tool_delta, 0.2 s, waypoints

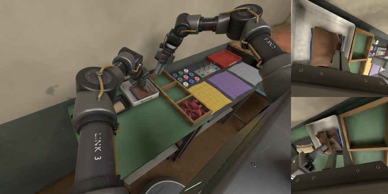R 97 482 653, -34 92 -18, 79 38 47, 19. L 12 532 597, 26 86 44, 78 -46 43, 3. Base. Camera 615, 3 74 67, 100 -5 0

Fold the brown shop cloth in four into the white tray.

R500500500 L496501514498500499497
